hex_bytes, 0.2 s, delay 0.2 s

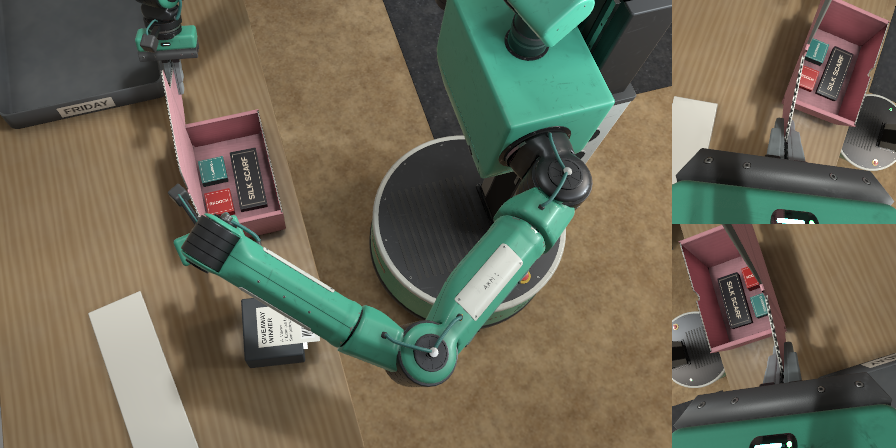R -321 1144 776, 3 90 -43, -100 -2 -10, 2. L -233 1140 448, -21 89 40, 90 2 43, 2. Base. Camera 1310, 0 92 38, 100 0 0

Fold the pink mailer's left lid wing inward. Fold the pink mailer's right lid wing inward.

80179380972380C991FFF8068688058E780566DFFF800800800
